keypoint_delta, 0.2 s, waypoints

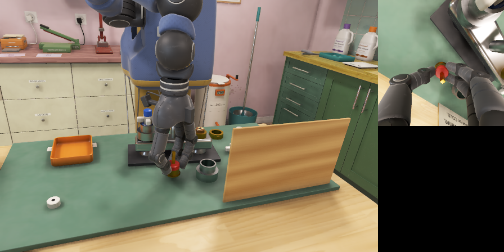R -17 352 563, 2 100 4, 56 -4 83, 21, tips 0 -23 176, 15 20 178, -15 21 178. Base. Camera 410, 3 41 91, 100 -6 0

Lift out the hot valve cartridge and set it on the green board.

R500513501508500510491502485t500511496i500491497m500491497 B500500500
